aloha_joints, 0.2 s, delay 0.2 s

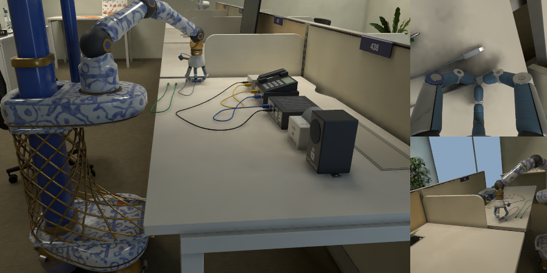R joints -62 64 -27 62 40 54 -4, 457 507 757, 0 21 -98, 85 51 11, 19, tips 0 -17 132, 15 9 133, -16 9 133. Torso joints 457. Base. Camera 334 -1367 1195, 8 92 -37, 100 -9 0
[-1.077, 1.113, -0.463, 1.081, 0.703, 0.939, -0.069, 0.13, 0.000, -0.017, 0.132, 0.015, 0.009, 0.133, -0.016, 0.009, 0.133, 0.457, 0.000, 0.000, 0.000]

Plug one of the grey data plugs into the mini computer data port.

[-1.025, 0.984, -0.343, 1.385, 0.955, 0.628, -0.235, 0.13, 0.000, -0.017, 0.132, 0.015, 0.009, 0.133, -0.015, 0.009, 0.133, 0.457, 0.000, 0.000, 0.000]
